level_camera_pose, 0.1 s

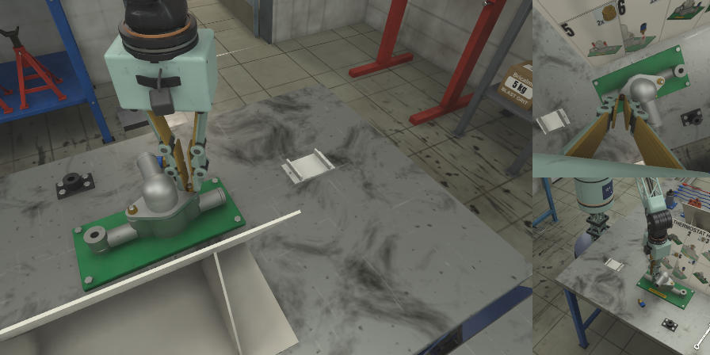R -124 439 415, 0 100 1, -100 0 3, 12. Camera 538, 1 73 68, 100 -2 0
R469610354500600501400500503012

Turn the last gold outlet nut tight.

R469610354500600501402500518000
